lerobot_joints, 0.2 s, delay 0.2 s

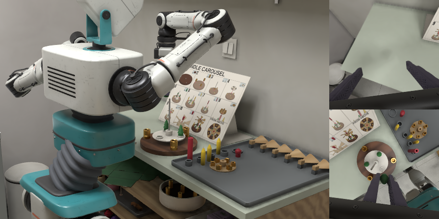R joints 123 10 -97 95 122 -87 128, 370 18 231, 0 -1 -100, -72 -70 0, 24. L joints -18 64 47 133 -114 103 -142, 371 475 159, 47 17 -87, 34 -94 0, 128. Torso joints 305. Base. Camera -683 -1168 618, 64 72 -28, 75 -66 2
{"right_j1.pos": 123.0, "right_j2.pos": 10.1, "right_j3.pos": -96.9, "right_j4.pos": 95.0, "right_j5.pos": 122.1, "right_j6.pos": -87.2, "right_j7.pos": 128.0, "right_grip.pos": 19, "left_j1.pos": -18.5, "left_j2.pos": 64.0, "left_j3.pos": 47.1, "left_j4.pos": 133.0, "left_j5.pos": -114.1, "left_j6.pos": 103.3, "left_j7.pos": -141.8, "left_grip.pos": 100, "t1.pos": 304.5, "forward.pos": 0.0, "left.pos": 0.0, "turn_left.pos": 0.0}

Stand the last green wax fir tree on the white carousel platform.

{"right_j1.pos": 117.0, "right_j2.pos": 5.6, "right_j3.pos": -102.8, "right_j4.pos": 98.6, "right_j5.pos": 115.7, "right_j6.pos": -77.4, "right_j7.pos": 132.3, "right_grip.pos": 17, "left_j1.pos": -18.6, "left_j2.pos": 63.8, "left_j3.pos": 47.2, "left_j4.pos": 133.0, "left_j5.pos": -114.2, "left_j6.pos": 103.2, "left_j7.pos": -142.0, "left_grip.pos": 100, "t1.pos": 305.2, "forward.pos": -0.1, "left.pos": 0.0, "turn_left.pos": 0.0}
